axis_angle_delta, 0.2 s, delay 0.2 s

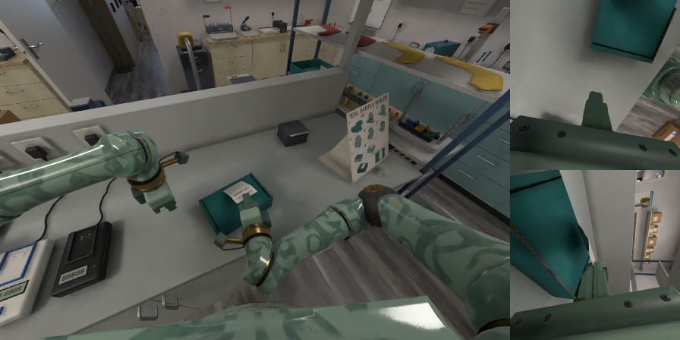R 402 -4 130, 96 13 -25, 23 15 96, 0. L 382 209 149, 4 1 -100, -86 -50 -4, 0. Base. Head -5 49. Camera 124 -6 574, 66 -6 -75, -8 -100 0

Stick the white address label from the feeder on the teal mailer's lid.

right rotation: 0.98 -0.08 -0.18 0.1; gripper: 0.0
left position: 0.0 0.0 0.0; rotation: -0.83 -0.41 -0.38 0.1; gripper: 0.0
base: 0.0 0.0 0.0
head: 0.1 0.0
